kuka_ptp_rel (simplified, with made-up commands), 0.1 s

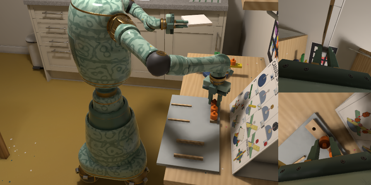R joints 72 86 -79 96 -120 90 131, 402 -524 40, 1 1 -100, 55 -83 0, 28. L joints 68 42 -90 125 -9 -75 -156, 539 73 175, 94 -35 -3, 3 0 100, 15. Torso joints 310. Base. Camera -225 -1453 870, 23 79 -57, 95 -31 -5

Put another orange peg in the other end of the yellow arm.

R: PTP_REL {A1 0.62, A2 0.43, A3 0.49, A4 0.51, A5 -0.32, A6 1.40, A7 -0.52}
R: GRIP(18.4)
L: GRIP(7.4)
